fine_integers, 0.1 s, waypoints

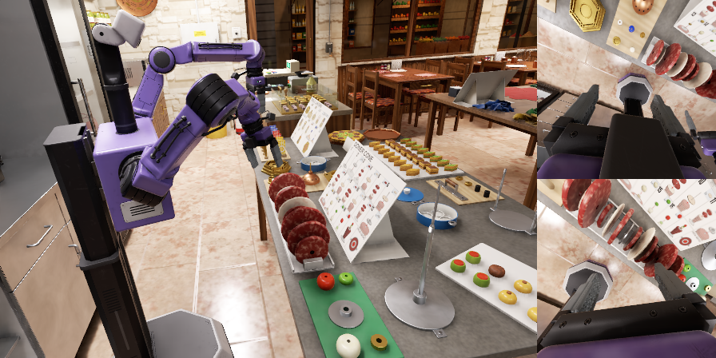R 457 -98 274, 25 -9 -96, 55 -81 21, 94. L 547 202 397, 0 0 -100, 0 -100 0, 94. Base. Camera 85 -1065 693, 33 85 -42, 92 -39 -6
45743,-9774,27384,28297,8890,3180,9400,54699,20200,39703,-31409,0,-5,9400,0,0,0

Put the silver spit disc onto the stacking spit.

47141,-9109,26105,29582,4041,4147,9400,54704,20206,39699,-31416,-8,2,9400,-1,0,-1
